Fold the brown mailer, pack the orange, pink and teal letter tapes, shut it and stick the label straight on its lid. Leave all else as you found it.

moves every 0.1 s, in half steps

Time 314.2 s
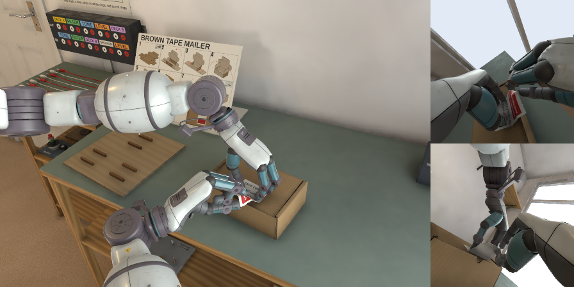C537 R508650396585548523545412518007t522537653i524576654m509554590e483651268 L515657410501600500415501553030t521468653i529417655m506417654e383608435

Rt499498501
Rm500500502 Lt500499501
hold
R502498502 Li500499500m500500501
R502496502
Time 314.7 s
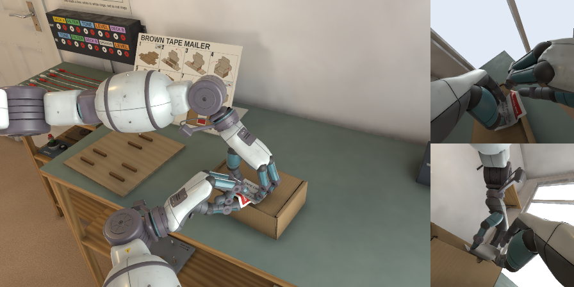C537 R508650396585548523545412518010t521536653i523580655m508554593e483651268 L515657410500600501415500553030t521467653i530417655m506417654e383608435

Lt501499500
R504500501
hold
Rt500501500
Lt502499500
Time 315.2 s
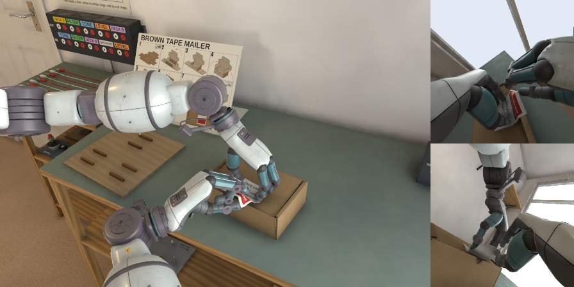C537 R508650396585548523545412518010t521536653i523580655m508554593e483651268 L515657410500600501415500553030t521467653i530417655m506417655e383608435

R503494505
R507482505501500496500
R509470508503500492500
R509468508503500492500 Lm499500500
R509470506501500494500e515496509
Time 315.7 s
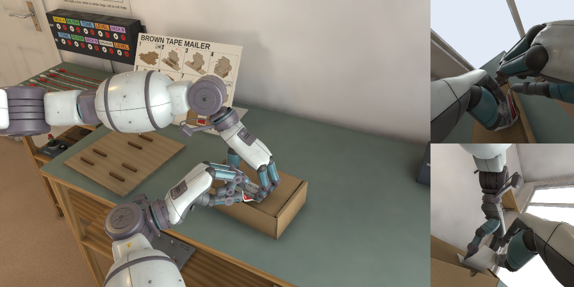C537 R509643397587544524541410516010t521537654i523580655m508554593e484650269 L515657410500600501415500553030t521467653i530417655m506417654e383608435

R508474503501500494500t500501500e515496507
R504480503e509496506 Lm500499500
R500486500501500496500t498502499
R500490498
R498496498 Li499500500
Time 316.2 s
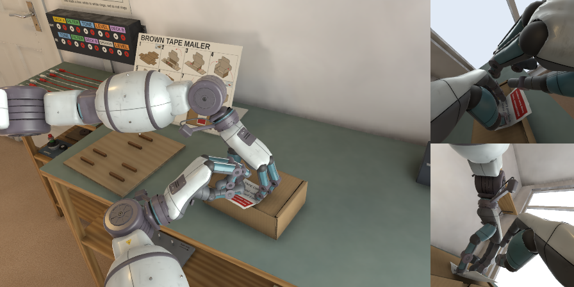C537 R509639397588541524538409516009t522537653i523580655m508554593e487649270 L515657410500600501415500553030t521467653i530417655m505417654e383608435

R500494500t500499500
hold
Lt502499500m501500500
hold
hold
